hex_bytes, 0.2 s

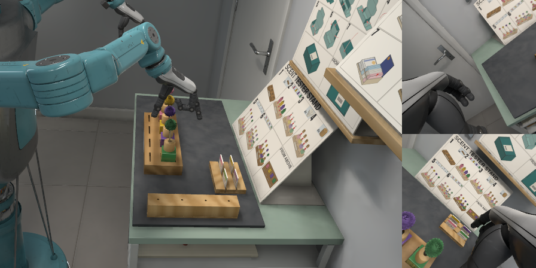R 6 507 922, 0 100 0, 99 0 12, 72, tips 15 -12 123, 15 106 124, 6 44 74. L -186 502 1422, -1 100 0, -96 -1 -29, 50, tips 15 -14 124, 24 -79 125, 6 -79 125. Base. Camera 715, 7 52 85, 99 -13 0

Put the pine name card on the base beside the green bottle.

7D18888737D882A81D66F7FF88E8187F475781B8008008008008008008008008007B4800800800800800800800800800800800800
